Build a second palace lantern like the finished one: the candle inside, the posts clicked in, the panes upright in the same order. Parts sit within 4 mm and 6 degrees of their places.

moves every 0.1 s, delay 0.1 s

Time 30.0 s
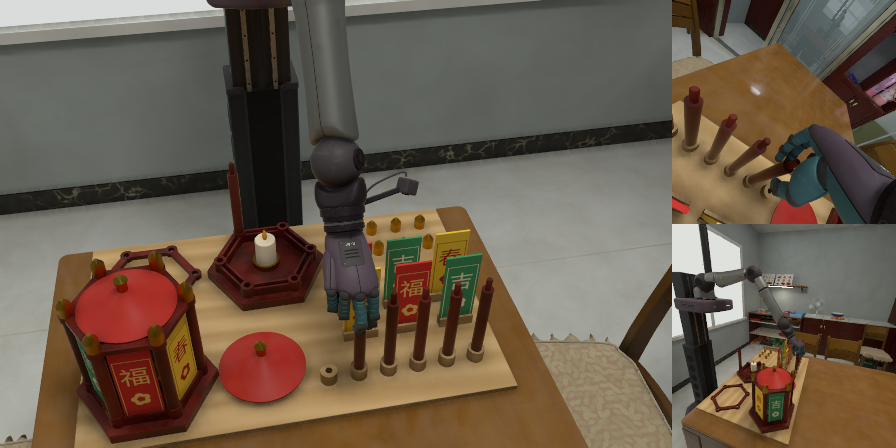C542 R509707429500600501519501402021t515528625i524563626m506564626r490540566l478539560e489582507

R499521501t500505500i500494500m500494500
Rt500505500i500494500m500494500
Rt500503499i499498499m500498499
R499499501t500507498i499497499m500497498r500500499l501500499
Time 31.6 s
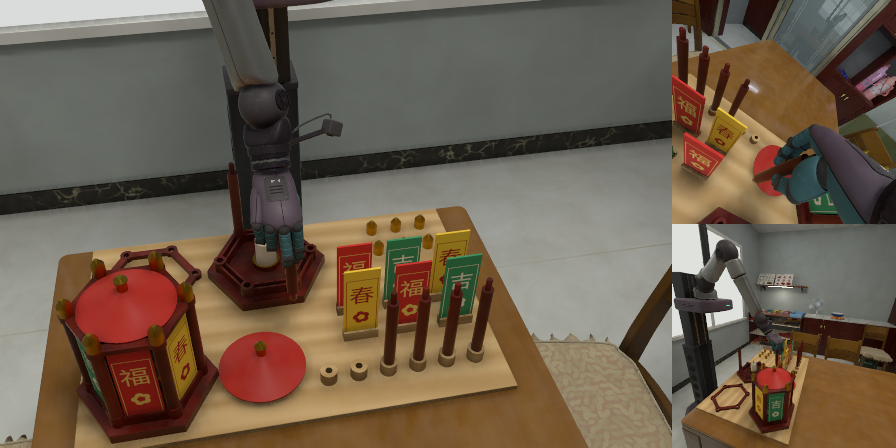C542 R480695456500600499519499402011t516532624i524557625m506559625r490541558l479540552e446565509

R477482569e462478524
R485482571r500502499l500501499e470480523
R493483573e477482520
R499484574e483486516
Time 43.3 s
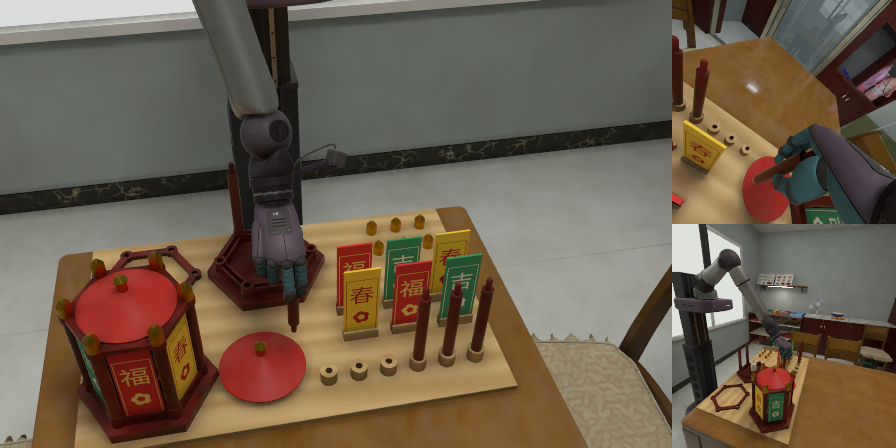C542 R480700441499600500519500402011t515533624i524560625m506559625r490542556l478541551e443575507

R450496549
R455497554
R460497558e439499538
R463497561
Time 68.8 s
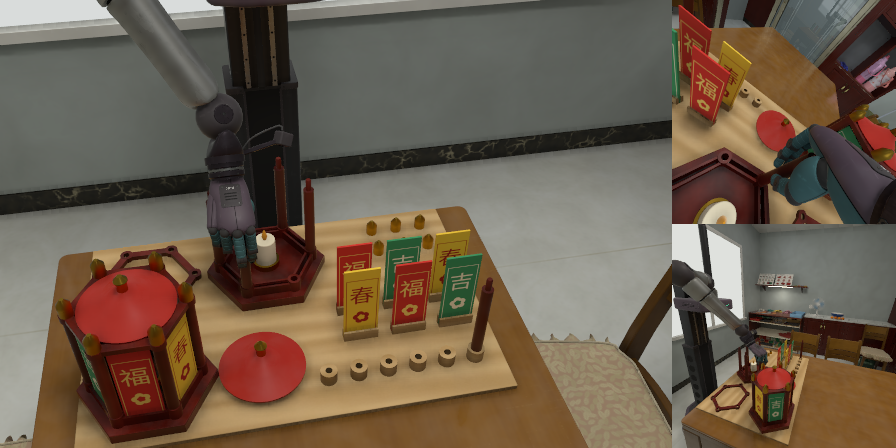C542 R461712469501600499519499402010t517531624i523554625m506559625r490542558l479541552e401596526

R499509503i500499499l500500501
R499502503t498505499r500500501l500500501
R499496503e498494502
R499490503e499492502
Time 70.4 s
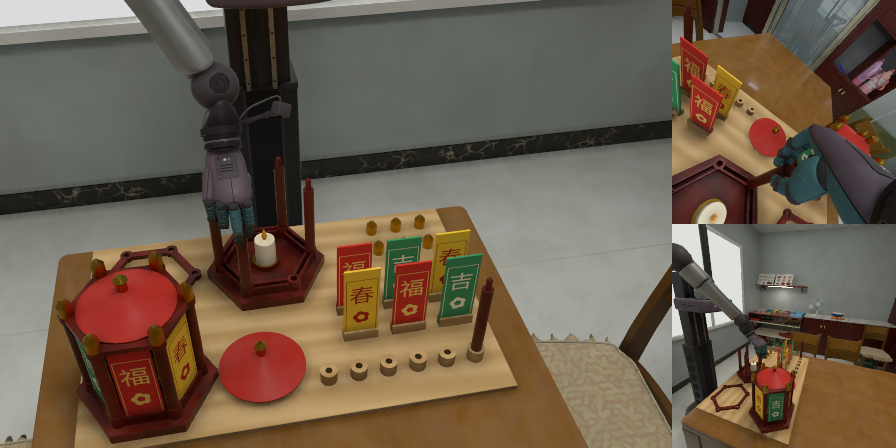C542 R461695470501600499519499402015t516530625i524557625m506563626r490541560l479540555e402581527

R531450492t499489500i500517500r500499503e536449494
R549471486m500508499r500499504e543473479
R563490481i500504500l500500502e548495467
R569500479r500500502e552508462
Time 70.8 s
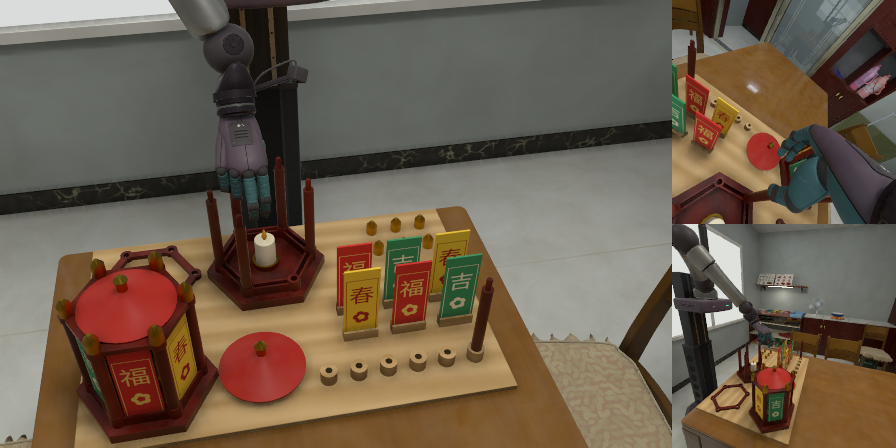C542 R471680467501600500519499402041t515519625i524574625m506575625r490540564l479540557e411563527

R571505479r500500502e552514463
R571507479l500499501e555518465
R570507479e555519469
R570508479t500501500e556521472
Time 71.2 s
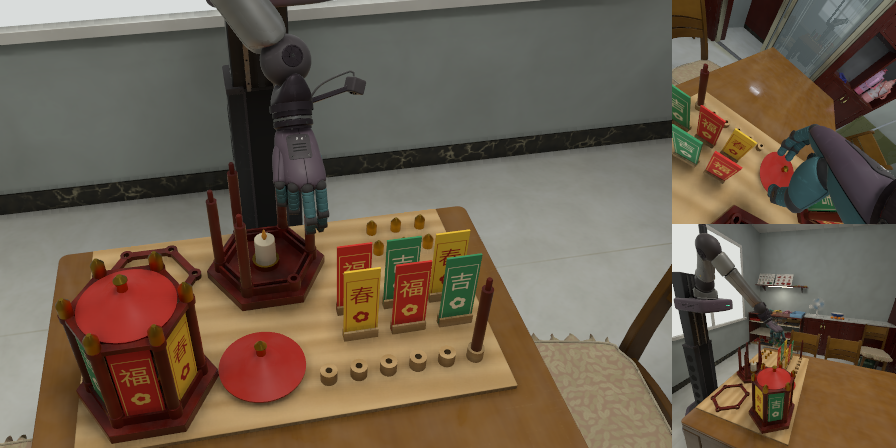C542 R493682460500600500519500402042t515518625i524575625m506575625r490540566l478540558e428566515

R570507479l501500501e556522476
R571507478l501500501e557524479
R571507478e559526482
R571507478500500500500e558527486
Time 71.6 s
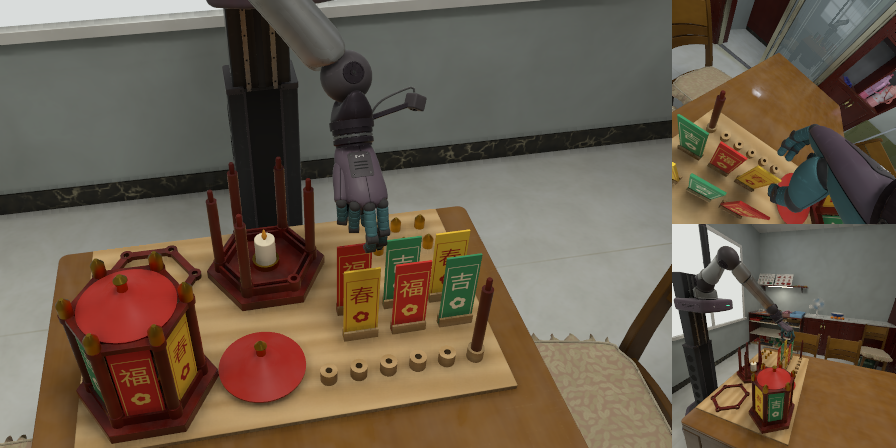C542 R516684452500600500519500402041t515519625i524575625m506575625r490540566l479539559e445572507

R570507479e558530489
R570507479e558532493
R569507479e560535496
R567507480e558537500
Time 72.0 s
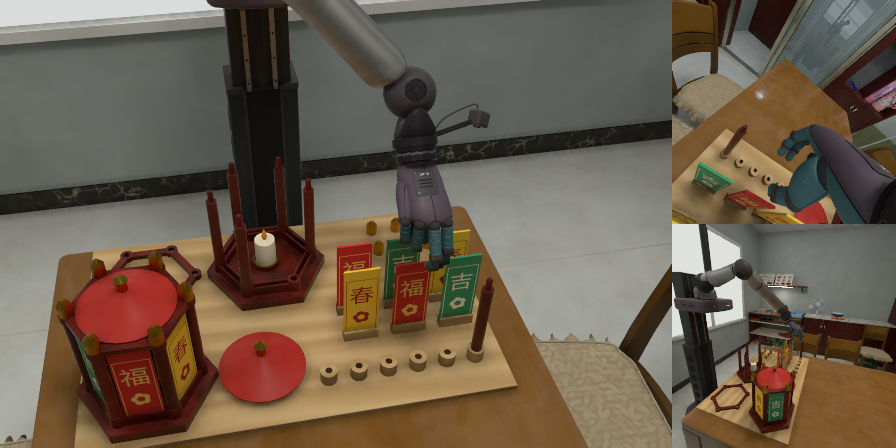C542 R538687445500600501519501402041t515519625i524575625m506575625r490540566l479539560e464581503

R558506482
R546504486
R528502491
hold
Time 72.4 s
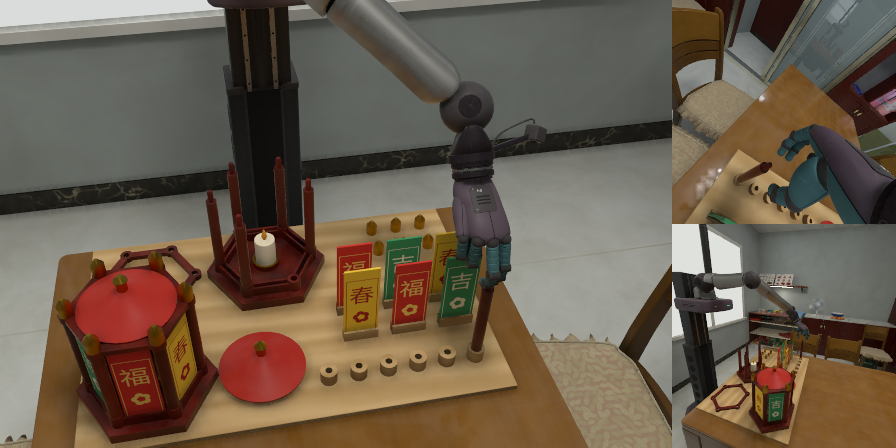C542 R557689440500600501519501402041t515519625i524575625m506575625r490540566l479539560e480591504

hold
hold
hold
hold
hold
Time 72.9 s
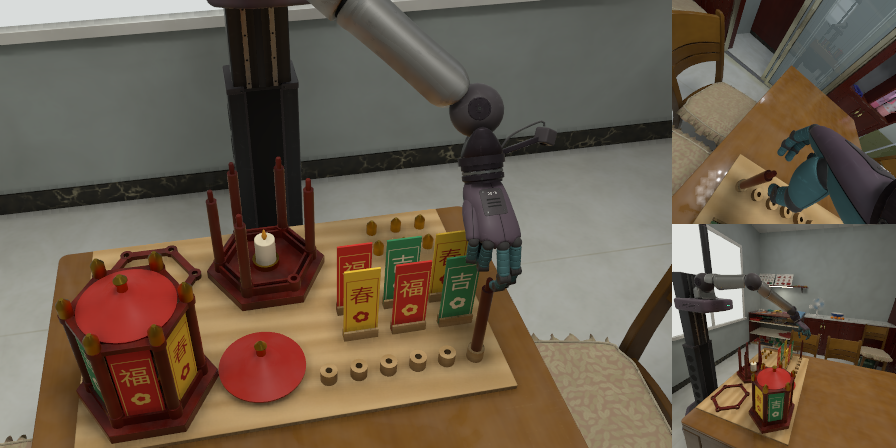C542 R559689439500600500519500402041t515519625i524575625m506575625r490540566l479539560e484594504

hold
R498499501
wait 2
R498508501t500505500i500496500m500495500
R498518501
R498531501t500505500i500496500m500495500
R497541501t500505500i500496500m500495500
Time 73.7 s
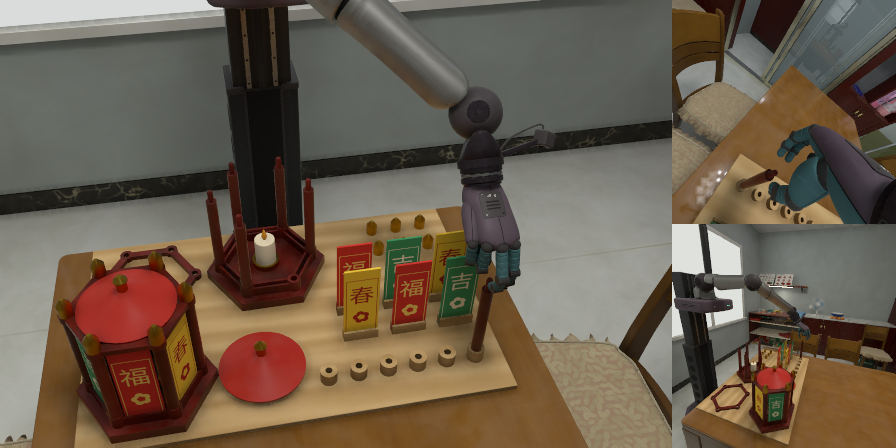C542 R559691439500600500519500402035t515522625i524572625m506572625r490540566l479539560e484595504

R497546501i500496500m500495500
R497548501t499505500i500496500m500495500
R498542501t499505500i500496500m500495500
R498534501t500505500i500496500m500495500
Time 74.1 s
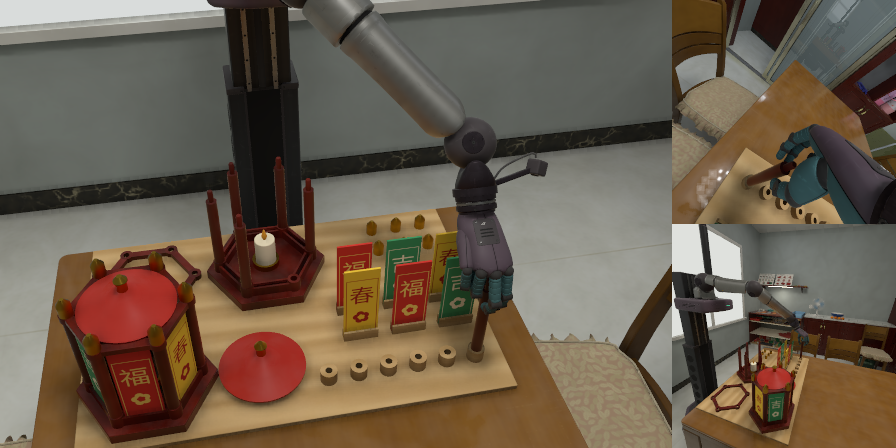C542 R558705439500600500519500402025t515527625i524567625m506566625r490540566l479539560e487605505

R497521501t500505500i500496500m500495500
Rt500505500i500496500m500495500
Rt500505500i500496500m500495500
R498498501t500500499i499500500m500494500
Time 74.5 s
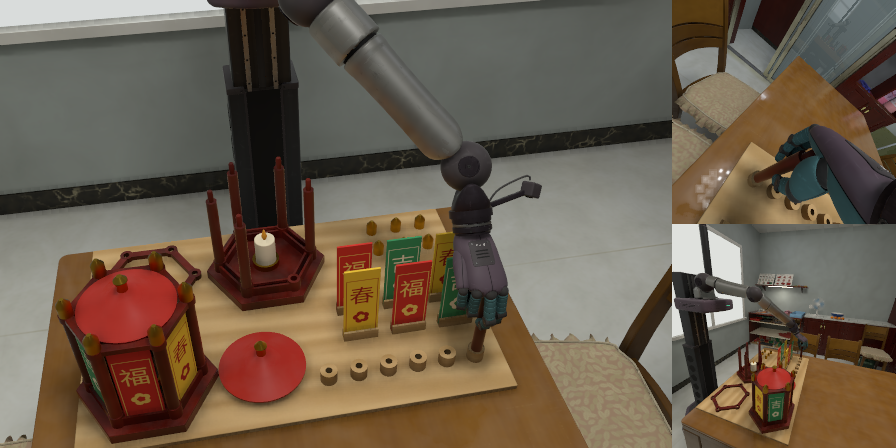C542 R558714439500600500519500402014t515533625i524563625m506560626r490540566l479539560e489612507

R499488501t501505498i499499499m500498498r500500499
R497477500t501510497i499497499m500498498r500500497l500500498
R487465496
R474461492m500497499r500500497l501500497
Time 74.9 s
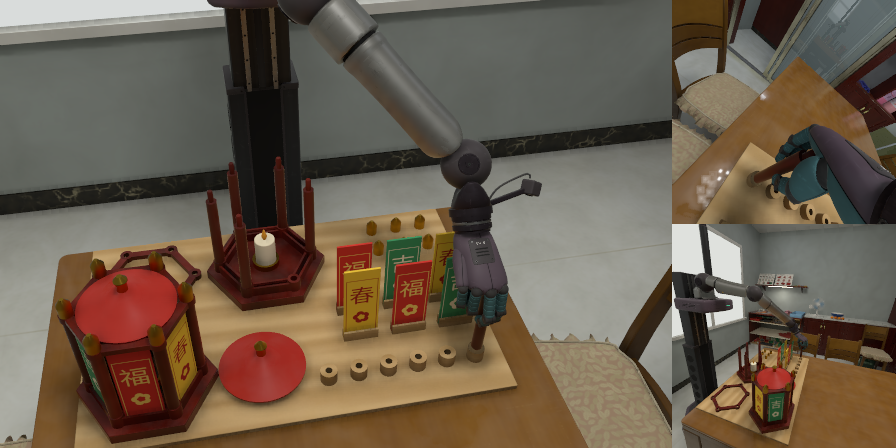C542 R558712439500600500519500402012t515533624i523562625m506559625r490540565l479539559e489610506

R457469485t500508498i500495499r500500497
R445481480r500500497l501500498
R437491477m500496498r500500497l500500498
R434495475r500500497l500500498e454495493
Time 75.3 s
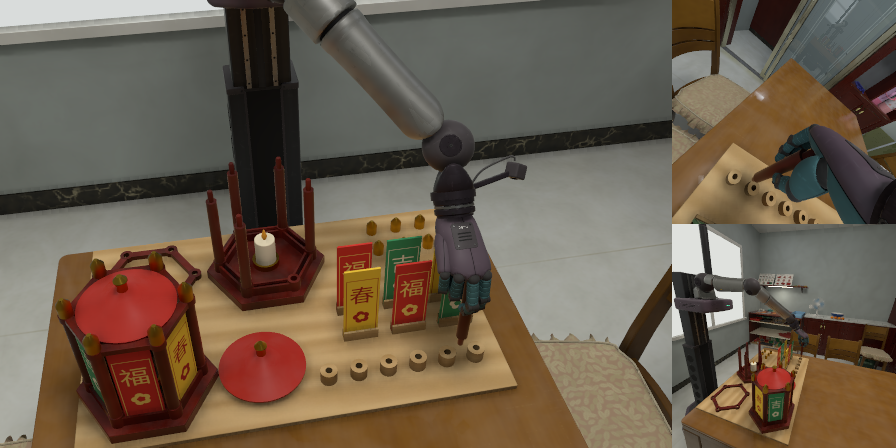C542 R548702434500600500519500402011t515534624i524562625m506559625r490540562l479539556e479600503

R432496476t501509497l500500498e454497495
R431496479r500501497l500501498
R430496486l500501498
R429497495i499495498l500501498
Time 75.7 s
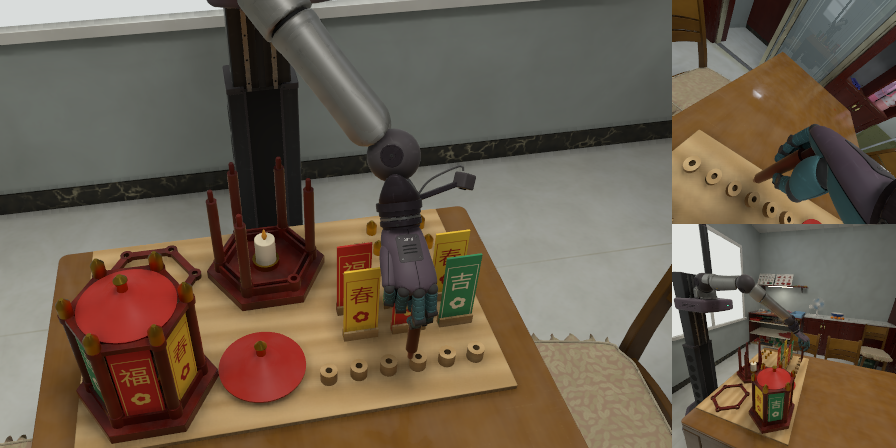C542 R527701426500600500519500402011t515534624i524562626m506559625r490540559l479540553e464598501

R431497509r499501499
R435496523t501510497l500501499e447478509
R443496538r500501499e446478512
R451497550e446481515
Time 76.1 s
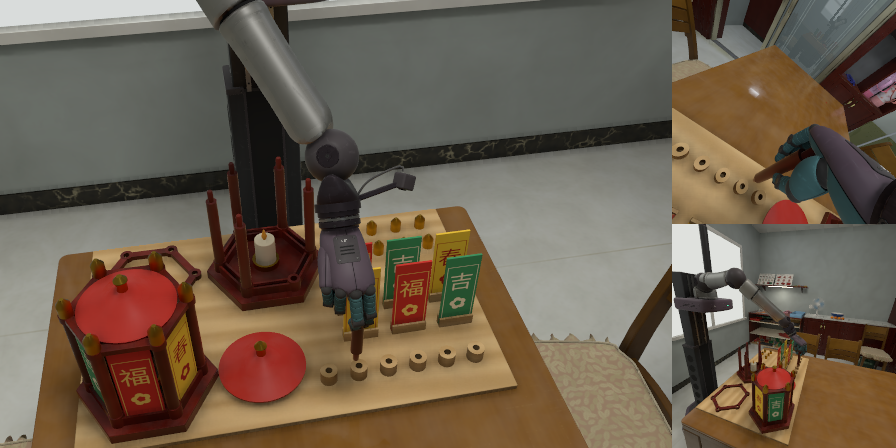C542 R505700427500600500519500402011t515534624i524562625m506559625r490541557l478541552e448592502

R461497559t501511497m500496498r500502499e446485518
R468497565i498494499e448490520
R474497567e452493521
R476497568i499494498e453498523
